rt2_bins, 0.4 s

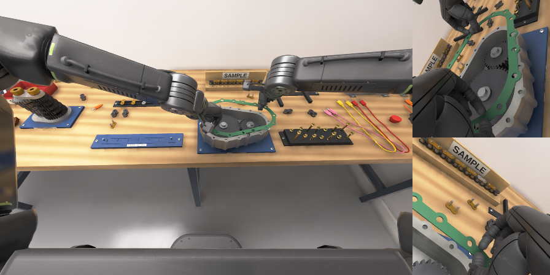R 553 -193 975, -1 0 -100, 97 -26 -1, 0, tips 15 30 90, 15 48 91, 5 37 58, -8 34 52, -18 33 47. L 450 -18 974, 0 1 -100, -73 68 1, 2, tips 14 -26 91, 16 -44 92, 5 -37 59, -8 -34 52, -18 -33 47. Base. Head 0 53. Camera 129 0 1350, 60 0 -80, 0 -100 0

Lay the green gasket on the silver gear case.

0 131 131 120 128 128 128 255 128 128 128 128 128 128 128 128 128 128 128 128 128 128 128 130 130 119 128 128 128 255 128 128 128 128 128 128 128 128 128 128 128 128 128 128 128 128 128 128 128 128
